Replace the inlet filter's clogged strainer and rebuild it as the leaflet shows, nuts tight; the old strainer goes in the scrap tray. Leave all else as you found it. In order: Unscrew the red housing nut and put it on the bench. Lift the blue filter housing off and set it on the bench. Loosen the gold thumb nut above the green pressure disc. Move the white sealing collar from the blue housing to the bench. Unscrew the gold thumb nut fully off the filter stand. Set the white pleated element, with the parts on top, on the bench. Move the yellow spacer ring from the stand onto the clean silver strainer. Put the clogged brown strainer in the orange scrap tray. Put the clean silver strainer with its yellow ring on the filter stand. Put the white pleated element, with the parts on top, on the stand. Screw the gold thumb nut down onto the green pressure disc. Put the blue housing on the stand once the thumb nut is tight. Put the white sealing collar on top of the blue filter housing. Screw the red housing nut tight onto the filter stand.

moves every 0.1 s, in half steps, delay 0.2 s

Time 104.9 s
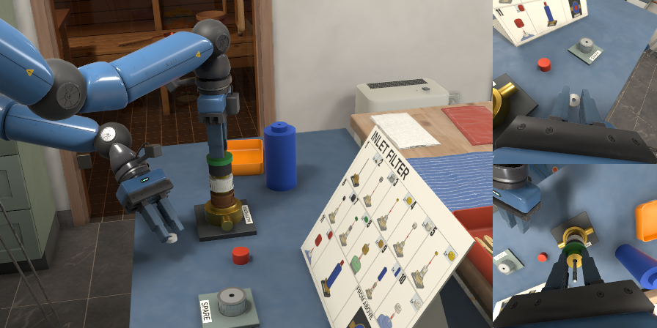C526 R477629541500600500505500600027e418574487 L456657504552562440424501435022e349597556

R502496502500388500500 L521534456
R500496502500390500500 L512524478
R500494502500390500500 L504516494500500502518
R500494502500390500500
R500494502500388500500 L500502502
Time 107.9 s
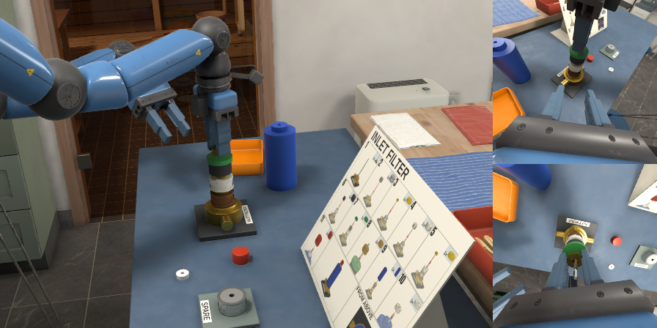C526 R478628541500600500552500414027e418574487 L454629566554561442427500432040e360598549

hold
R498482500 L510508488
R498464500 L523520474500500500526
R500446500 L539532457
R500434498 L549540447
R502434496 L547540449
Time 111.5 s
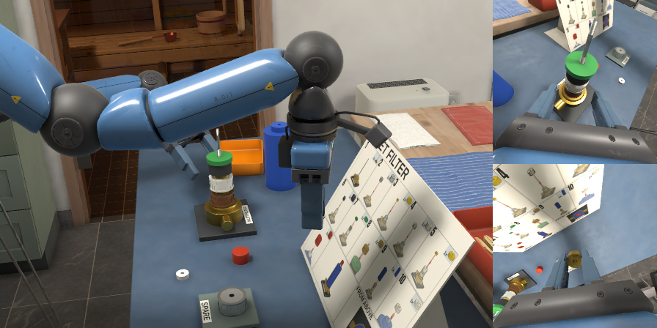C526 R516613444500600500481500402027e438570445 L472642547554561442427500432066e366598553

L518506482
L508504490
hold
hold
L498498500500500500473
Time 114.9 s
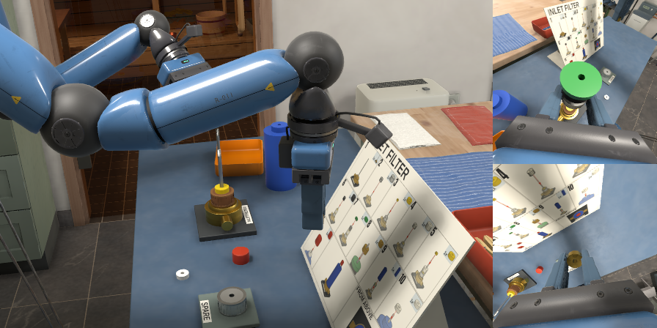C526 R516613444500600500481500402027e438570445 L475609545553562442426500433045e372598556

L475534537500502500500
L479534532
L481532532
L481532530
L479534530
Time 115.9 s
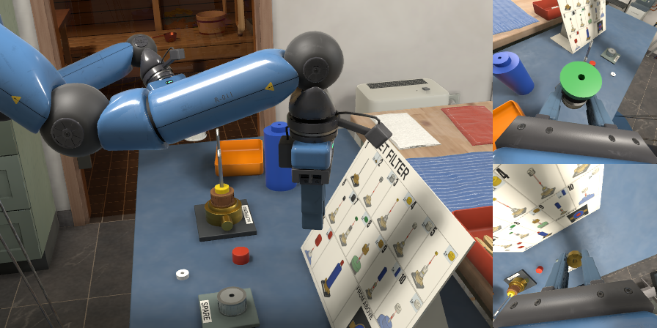C526 R516613444500600500481500402027e438570445 L463627566551561440424500436045e368598555

L475554537
L473558539
L475560539
L475562537
L477562536
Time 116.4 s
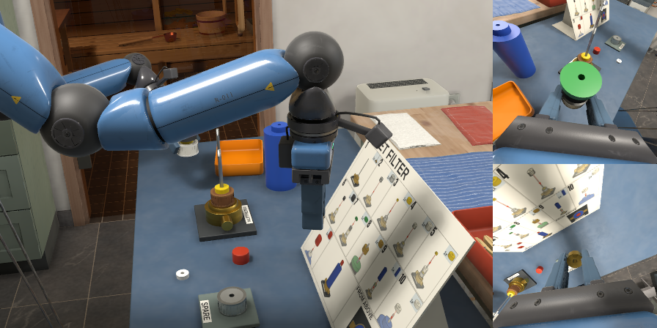C526 R516613444500600500481500402027e438570445 L457641575551561439424500436045e368598556

L477564534
L479564530
L486556522
L490546514
L494532506
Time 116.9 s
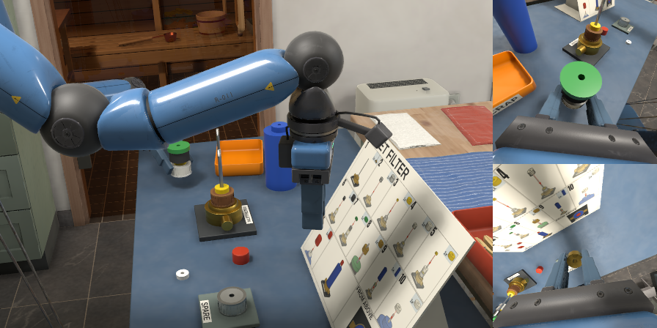C526 R516613444500600500481500402027e438570445 L451659584551561439423500436045e372598562

L498518502
hold
hold
hold
hold
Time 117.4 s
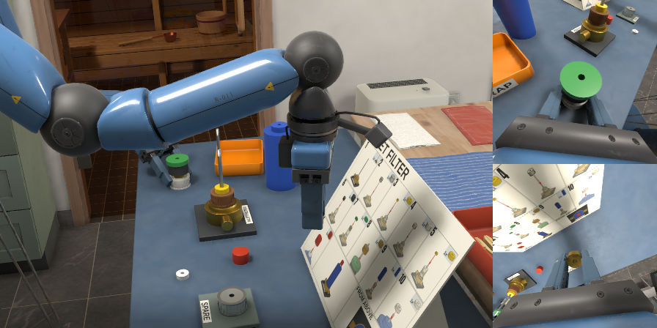C526 R516613444500600500481500402027e438570445 L450666586551561440424500436045e374597565

L500502500500500502517
hold
hold
hold
hold
hold
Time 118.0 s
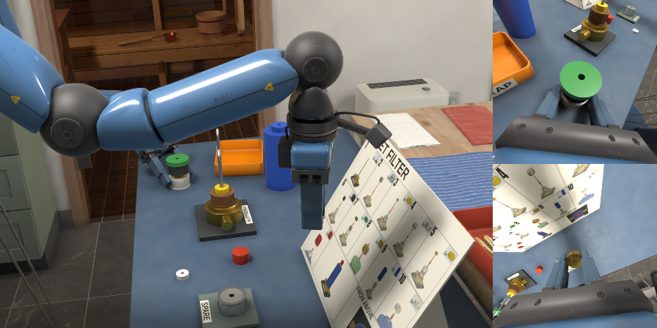C526 R516613444500600500481500402027e438570445 L450666586551562440424500435058e374597565

L494494506
L482488520
L471480531500498500487
L467470539
L475454529
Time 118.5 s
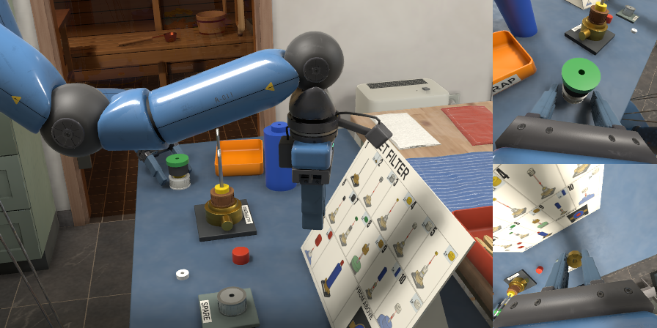C526 R516613444500600500481500402027e438570445 L447665589551562440424500435062e374597565

L494432510
L516424478500498500500
L539428449
L552442427498498498500
L558462415498498498500
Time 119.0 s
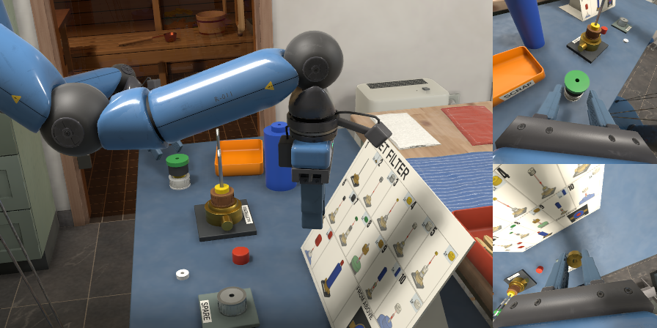C526 R516613444500600500481500402027e438570445 L446649591552562441425500434049e371598562

L558480409
L558490407500498500500
L556498405
L554504405498498498500
L548508413498498498500
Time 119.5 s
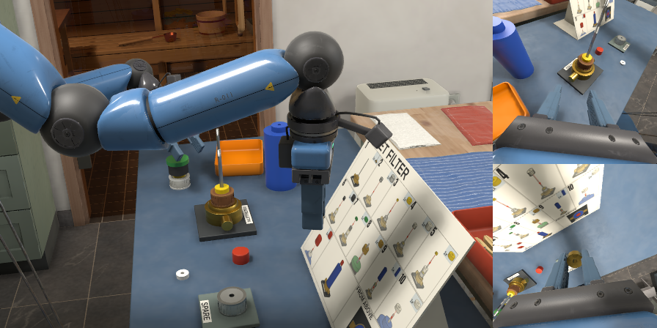C526 R516613444500600500481500402027e438570445 L462642567553562442426500433049e367598554

L540510427
L529508447
L519506466
L512504480
L506502486
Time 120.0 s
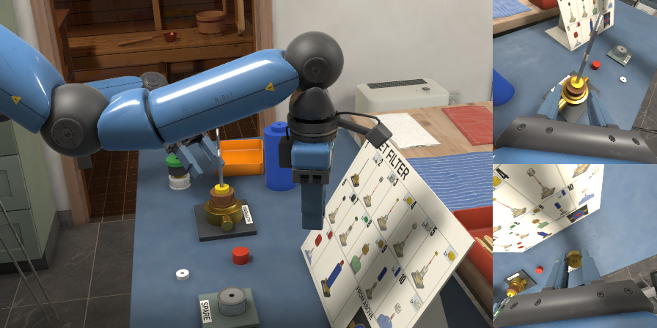C526 R516613444500600500481500402027e438570445 L472643548553562442426500432049e366598554

L504500492
hold
L500500500
hold
hold
hold
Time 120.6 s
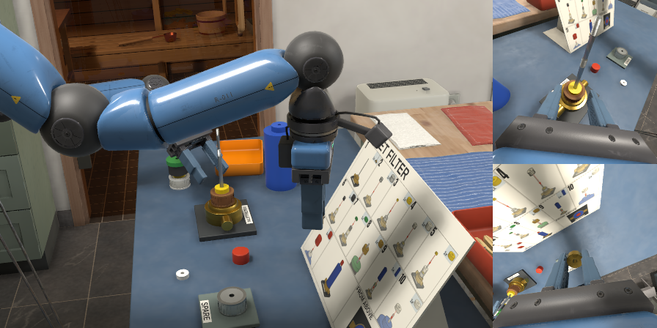C526 R516613444500600500481500402027e438570445 L474644545554562442427500432049e367598554

L506504492
L512508484
L518510480
L520512480
L516512482
L512508484
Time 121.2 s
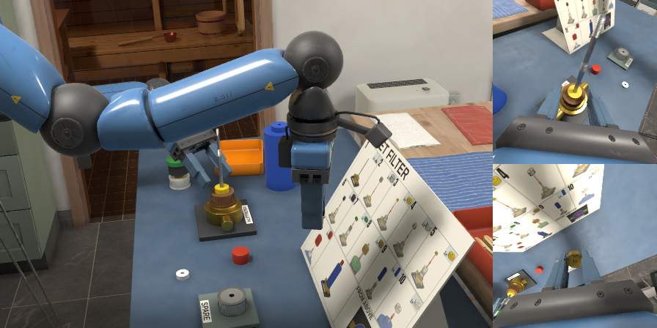C526 R516613444500600500481500402027e438570445 L476646543554562442427500432049e369598554

hold
L500500498
hold
L500500500500500500473
hold
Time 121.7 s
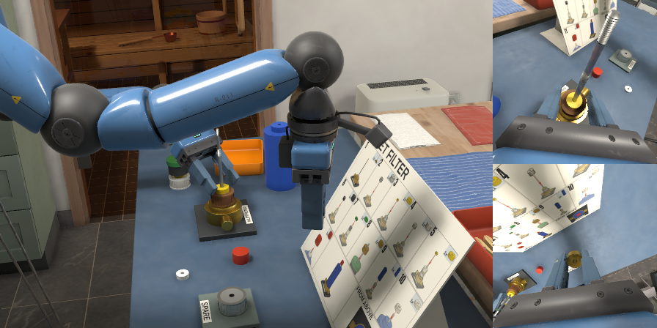C526 R516613444500600500481500402027e438570445 L479648539554562442427500432049e371598555

hold
hold
hold
hold
hold
hold
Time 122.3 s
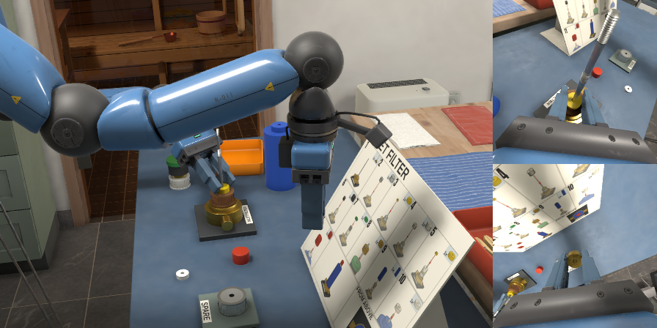C526 R516613444500600500481500402027e438570445 L479648539554562442427500432028e371598555

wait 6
L500484502
L500466502
L500446502
L500428502
L500422502
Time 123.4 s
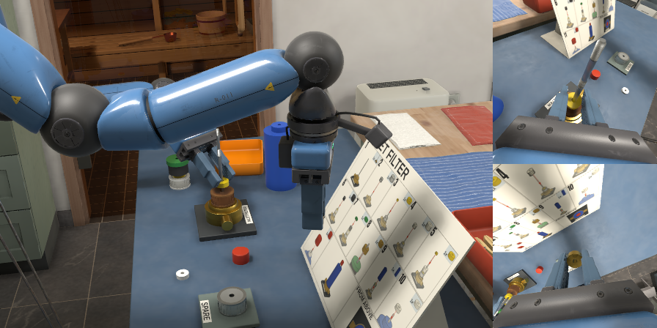C526 R516613444500600500481500402027e438570445 L479644539553562442426500432027e371598555

L500420502
L500420502
L500422500
L500428500
L500436498
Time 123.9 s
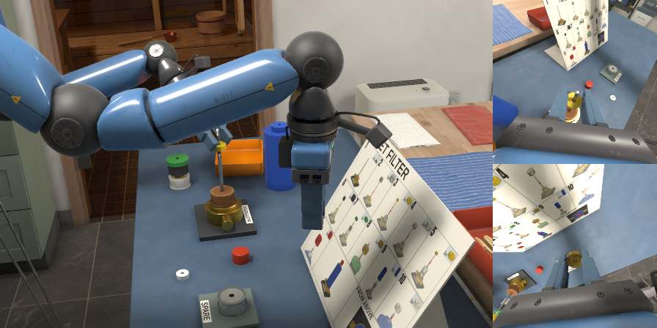C526 R516613444500600500481500402027e438570445 L479622540554562442427500432027e371598554

L500450488500502500500
L501468474500504500500
L501494450500508500500
L501516430498510500500
L502534416498512500500
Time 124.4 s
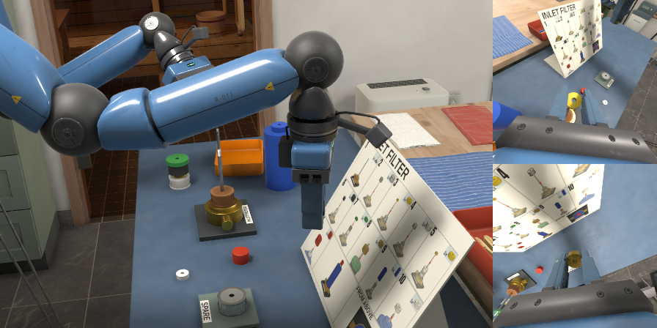C526 R516613444500600500481500402027e438570445 L480608536552562442425500433027e374598555

L502548410500512500500
L500554408500510500500
L500558410500508500500
L500560414500508498500
L498562414500508498500
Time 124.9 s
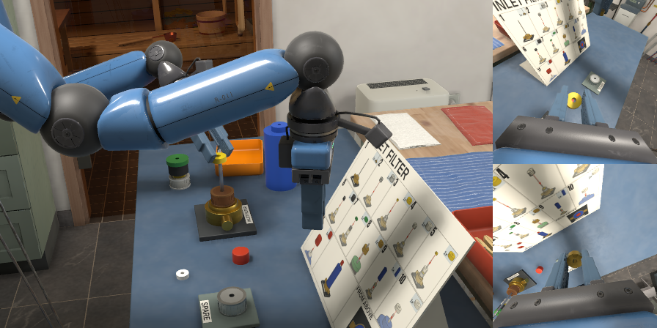C526 R516613444500600500481500402027e438570445 L480620512546562436419500441027e374598553

L498564416500506500500
L498564416500506500500
L498564418500506500500
L498562422500504500500
L497552434500504500500
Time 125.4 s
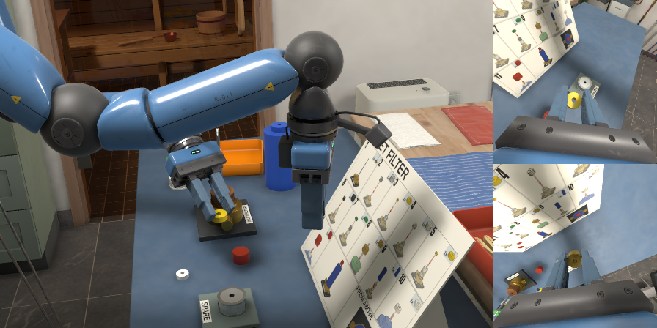C526 R516613444500600500481500402027e438570445 L480638488542562433415500447027e378597550

L497540450
L499526468
L498516480
L498510488498502500500
L498506492
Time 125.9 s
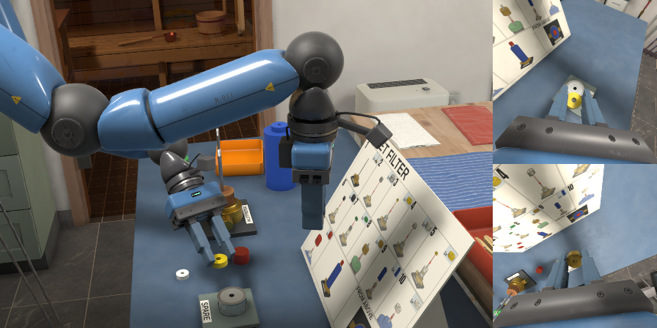C526 R516613444500600500481500402027e438570445 L480649474540562432414500449027e384596545

L500502496500500500500
hold
hold
L506502490
L512508480
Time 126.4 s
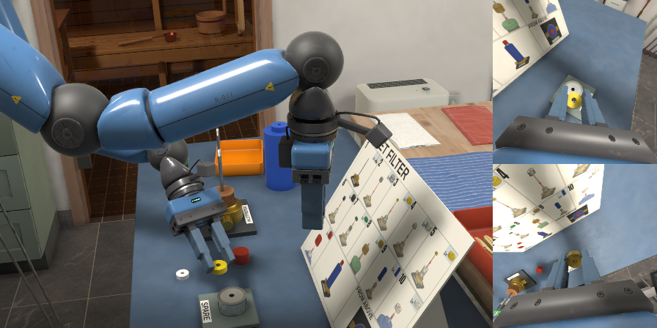C526 R516613444500600500481500402027e438570445 L479650472539562432414500450027e385596544

L519514468
L521520462
L517524472
L508524486
L502518496
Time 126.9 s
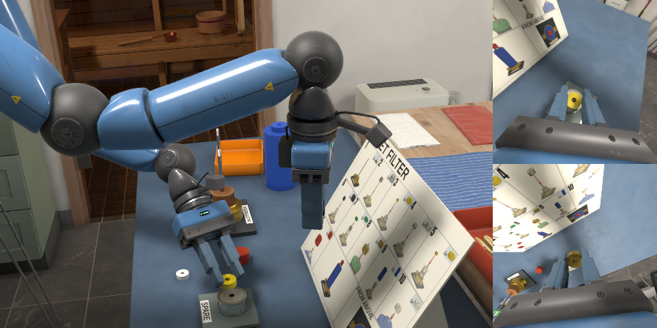C526 R516613444500600500481500402027e438570445 L484654465539562432413500450027e392593540

L500510500
L500504502
hold
hold
hold
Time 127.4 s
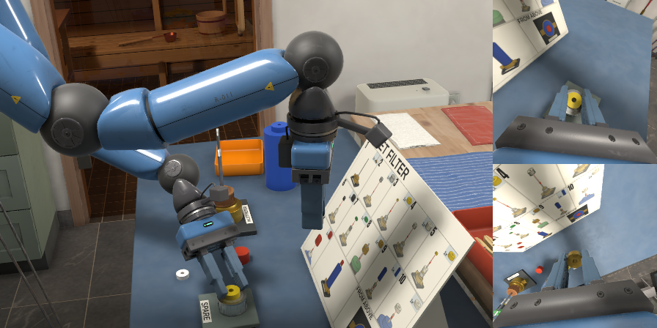C526 R516613444500600500481500402027e438570445 L484658464539562432414500450027e395592538

L498500500500500500518
L498500500
hold
hold
hold
hold
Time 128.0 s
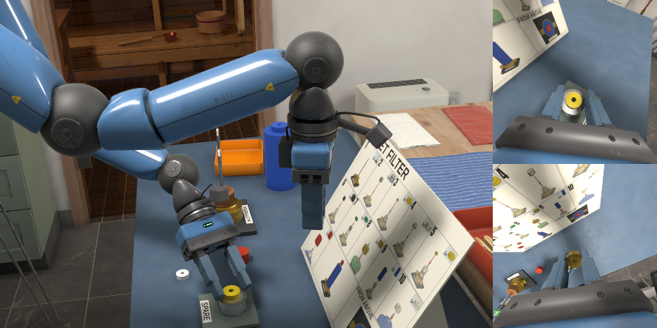C526 R516613444500600500481500402027e438570445 L484658464539562432414500450046e395592538

L496492506
L492478516
L483470534500498500521
L477470558
L472472579500496500500
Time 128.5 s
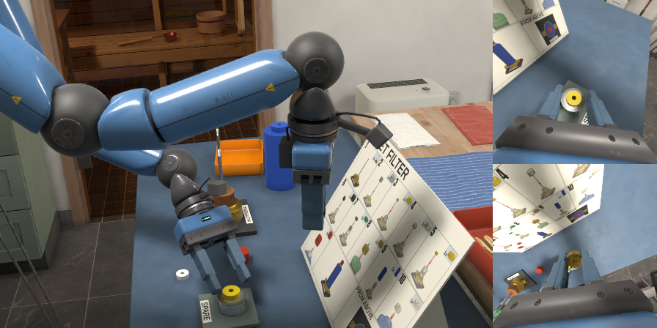C526 R516613444500600500481500402027e438570445 L483655466540562432414500450045e393593539

L470474591500492500500
L466478597500492500500
L466482599500492500500
L468482599500490498500
L466484597500490498500
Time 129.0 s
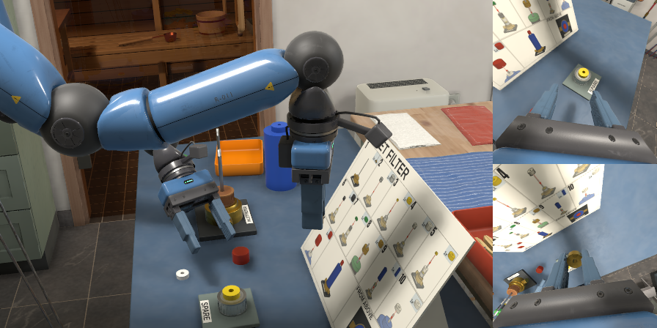C526 R516613444500600500481500402027e438570445 L475648490543562435417500445066e376598550

L466486599500492500500
L468488601500492500500
L470490601500490500500
L474494603500490500500
L488502602500492500500
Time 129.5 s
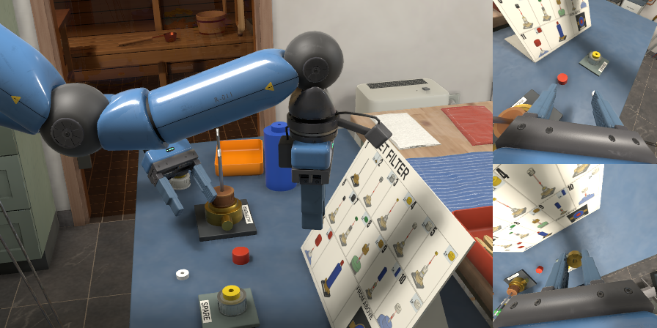C526 R516613444500600500481500402027e438570445 L466644517549562438422500438066e359598553

L508512596500492500500
L524518583
L535520561500496500500
L533518539
L525512525
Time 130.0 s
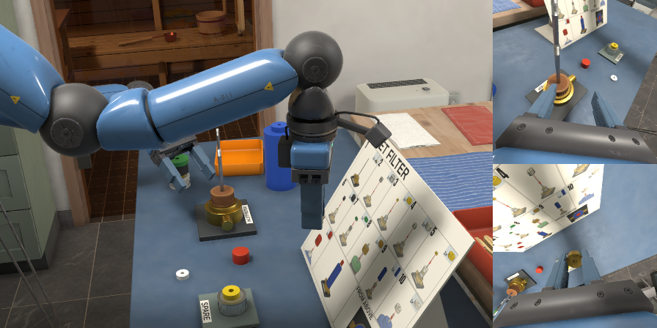C526 R516613444500600500481500402027e437570445 L466646542553561441426500433066e359598551

L516506514
L510504508
hold
L502500502
hold
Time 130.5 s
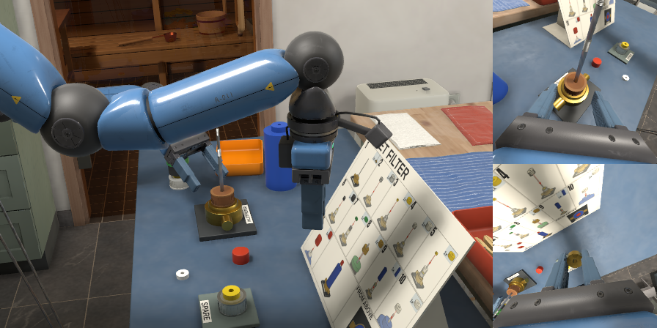C526 R516613444500600500481500402027e438570445 L472649547554561442427500432066e366598554

hold
hold
L508504490
L516508480
L523512472
L525514471
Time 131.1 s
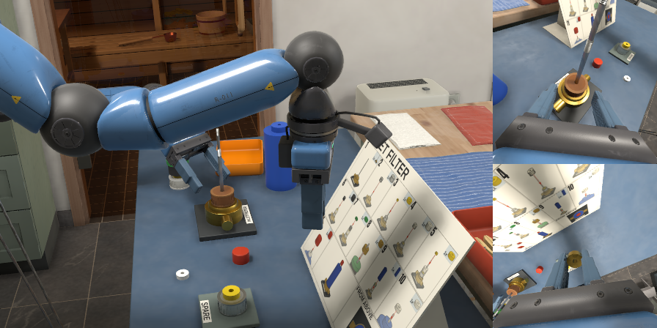C526 R516613444500600500481500402027e438570445 L473649546554561442427500432066e367598554

L523512474
L518508482
L508504490
hold
hold
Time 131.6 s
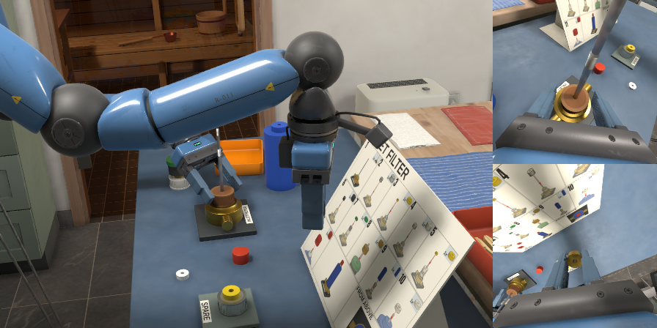C526 R516613444500600500481500402027e438570445 L479653540554561442427500432066e372598555

L498498500500500500460
L500498500500500500460
L500500500500500500460
L500500500500500500460
L500500500500500500460
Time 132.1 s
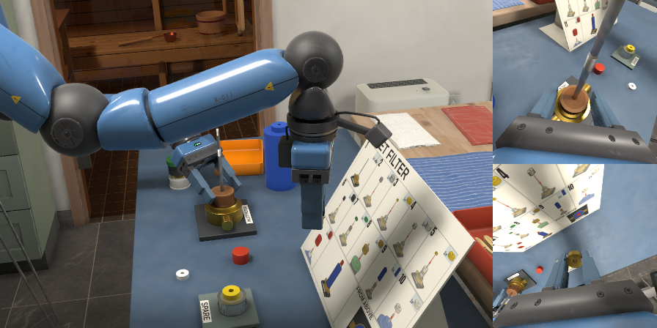C526 R516613444500600500481500402027e438570445 L479652539554561442427500432054e372598555

L500500500500500500490
L500498500500500500490
L500494500500500500490
L500488500
L500482500
L500478500
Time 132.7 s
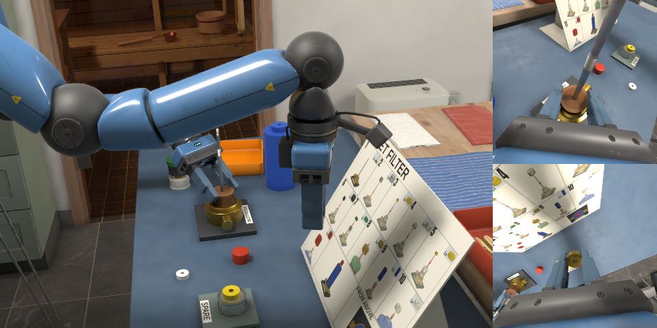C526 R516613444500600500481500402027e438571445 L479652539553562442427500432045e372598555

L500480500
hold
L498482502
hold
hold
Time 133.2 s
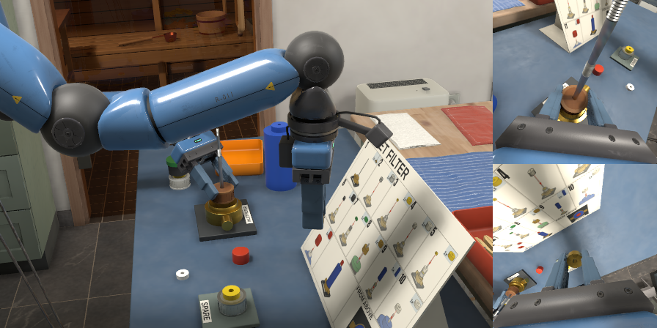C526 R516613444500600500481500402027e438570445 L479650539553562442427500432045e372598555

hold
L498478502
L498462502
L498444502
L498432500
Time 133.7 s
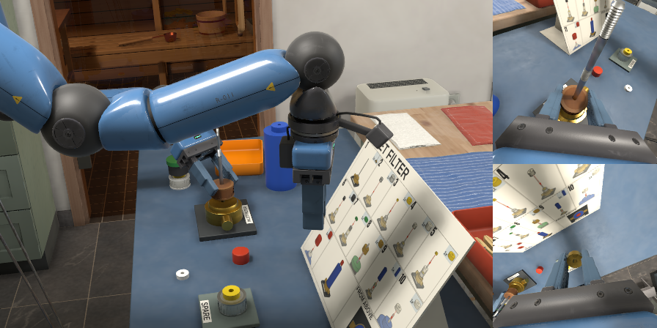C526 R516613444499600500481500402027e438570445 L479647540553562442427500432045e371598555

L498424502
L498422502
L498424502
L498424502
L498422502
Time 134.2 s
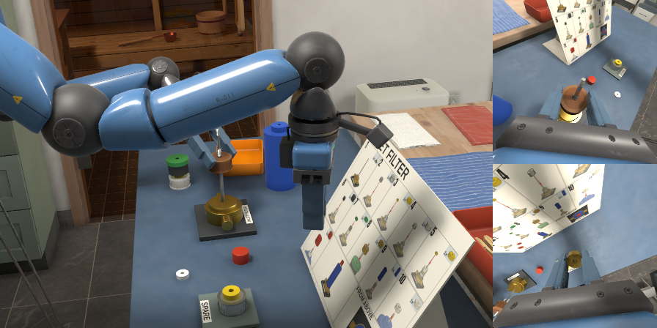C526 R516613444499600500481500402027e438570445 L479631540553562442427500432045e370598554

L498422502
L498422502
L498424504
L498434512500498498500
L497454528500494498500
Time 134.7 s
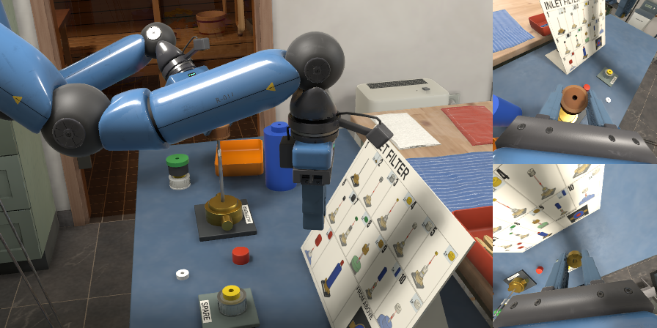C526 R516613444499600500481500402027e438570445 L479613540553562442427500432045e372598555

L497490552500492500500
L502512576500490502500
L504530592500488502500
L504542596500488500500
L500550596500488500500
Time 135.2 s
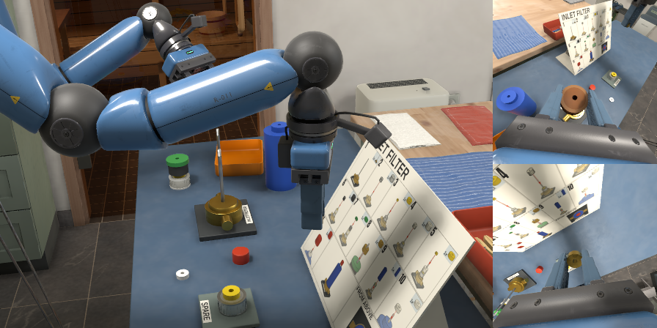C526 R516613444500600500481500402027e437570445 L479607553557562446431500427045e376598557

L498552594500488500500
L498552592502490500500
L500554592502490500500
L500556590500488502500
L498558590500488502500
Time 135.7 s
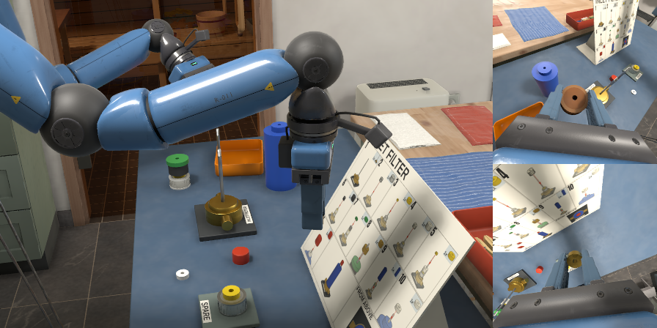C526 R516613444500600500481500402027e438571445 L480621579563561452439500421045e378597562

L496558590502488500500
L496556590502488500500
L496554586502488500500
L494550576502488500500
L495538556
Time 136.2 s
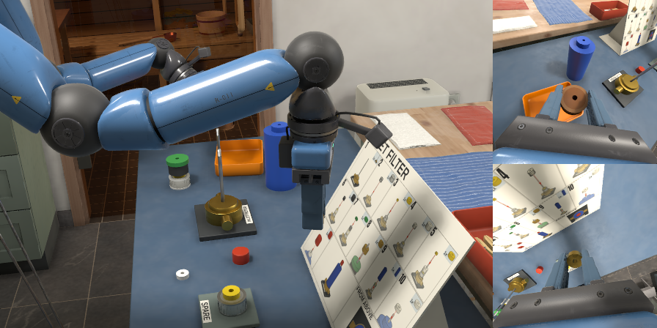C526 R516613444500600500481500402027e437571445 L479637604567561459448500415045e383595571

L497524536500494502500
L498510518
L498502506
hold
hold
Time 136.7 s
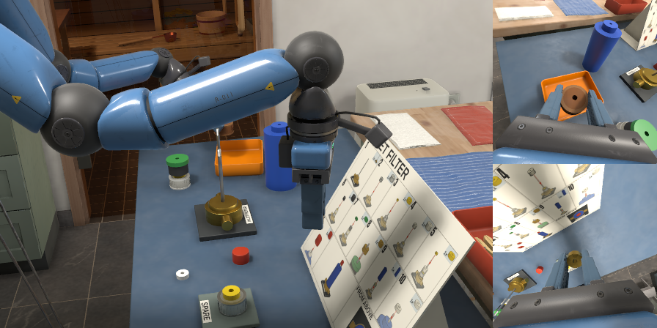C526 R516613444500600500481500402027e437570445 L478644616569562463453500412045e386592578

L510512492
L520530486
L532550481
L539564477
L530564481
